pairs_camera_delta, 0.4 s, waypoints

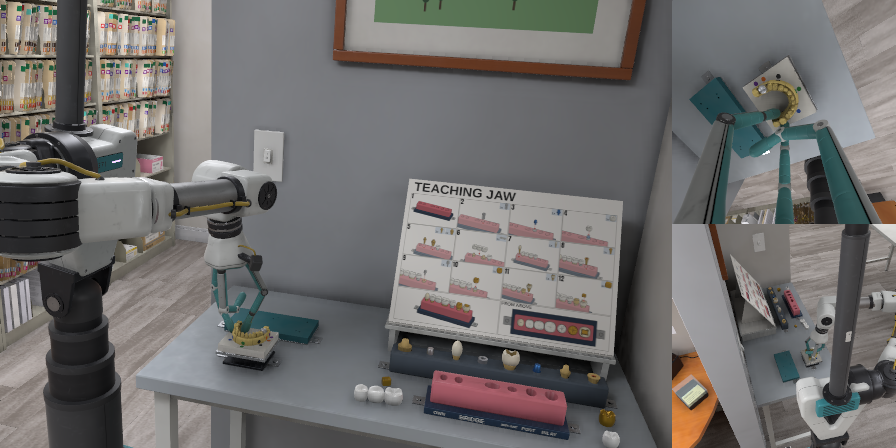R -188 198 1133, 2 91 42, -96 13 -23, 30, tips 0 -13 200, -35 -20 145, -9 7 200. Camera 579, 6 -96 -28

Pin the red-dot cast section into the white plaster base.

position x=+0 y=+0 z=+0 grip=+4 thumb thumb_x=+0 thumb_y=-3 thumb_z=-1 index index_x=+0 index_y=+0 index_z=+0 middle middle_x=-3 middle_y=+2 middle_z=-1
